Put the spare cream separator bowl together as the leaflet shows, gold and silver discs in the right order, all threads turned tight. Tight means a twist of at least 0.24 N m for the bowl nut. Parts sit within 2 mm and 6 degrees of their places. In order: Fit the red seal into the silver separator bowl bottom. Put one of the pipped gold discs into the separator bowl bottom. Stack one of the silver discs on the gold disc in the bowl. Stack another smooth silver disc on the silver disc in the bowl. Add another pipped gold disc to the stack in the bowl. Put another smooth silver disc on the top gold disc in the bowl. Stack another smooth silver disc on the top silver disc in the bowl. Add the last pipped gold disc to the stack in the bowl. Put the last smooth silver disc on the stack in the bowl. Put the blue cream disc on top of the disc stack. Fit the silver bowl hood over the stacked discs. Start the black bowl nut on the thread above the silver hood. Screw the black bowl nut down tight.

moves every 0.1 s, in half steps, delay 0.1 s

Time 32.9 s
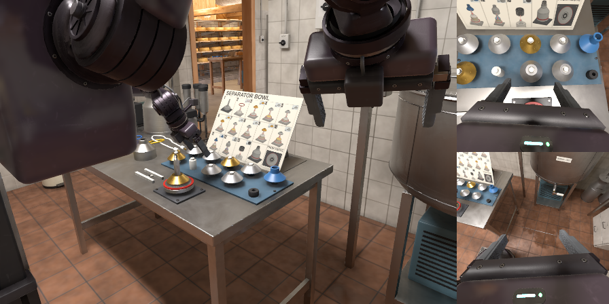C520 R545529342535573558589492456110e501434357 L471597507540586532563500422090e368534479

L534540534502502500500
L521530524
L511518513
L504506504
L500500502
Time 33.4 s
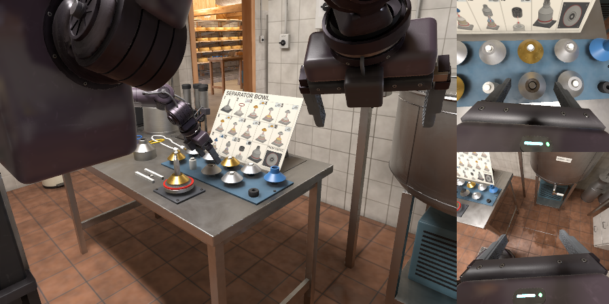C520 R544529342535573558589492456110e501434356 L480607516540586532562500422090e377540479

hold
hold
L500508498
L502518500
L502530500
L500536500
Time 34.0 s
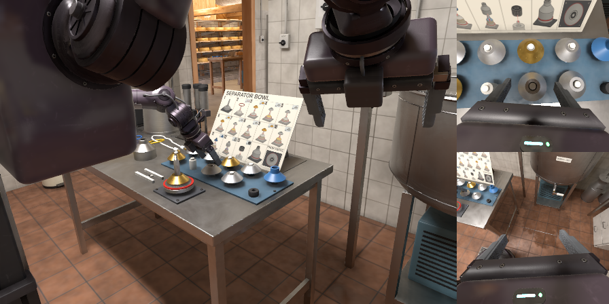C520 R544529342535573558589492456110e501434356 L480609516540586532562500422090e378540479

L500532500
L498524500
L498518498
L498512496
L500504498
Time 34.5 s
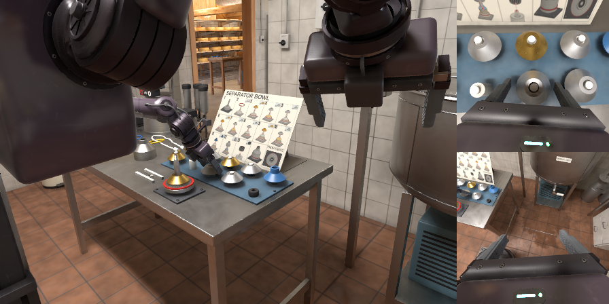C520 R544529342535573558589492456110e501434356 L481617517540586532562500422090e379543478

hold
hold
L498498498500500500481
hold
hold
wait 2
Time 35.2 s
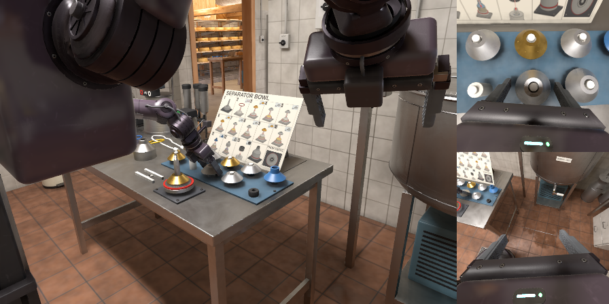C520 R544529342535573558589492456110e501434356 L481618517540586532562500422085e379543478

hold
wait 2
L500486498500500500495
L500468498
L496446496
L489428491
